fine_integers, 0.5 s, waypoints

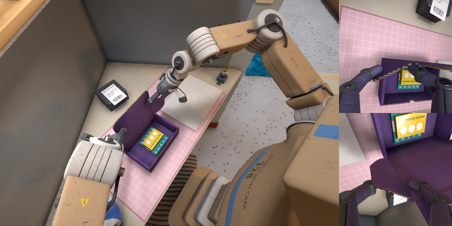R 523 -120 172, 37 27 -89, 14 93 34, 43, tips 0 -31 146, 0 29 147. L 520 103 172, 37 -27 -89, 15 -93 34, 43, tips 0 29 146, 0 -31 147. Base. Camera 256 164 730, 29 -42 -86, -82 -57 0
52253,-12017,17242,2910,27401,4452,4279,0,-3062,14622,0,2877,14670,51994,10328,17233,27630,3015,4996,4327,0,2933,14585,0,-3054,14658,0,0,0

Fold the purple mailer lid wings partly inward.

50848,-8786,17546,8802,25642,5670,4285,0,-2937,14545,0,2960,14685,50605,6963,17665,25339,8795,5147,4199,0,3002,14598,0,-2854,14658,0,2,0
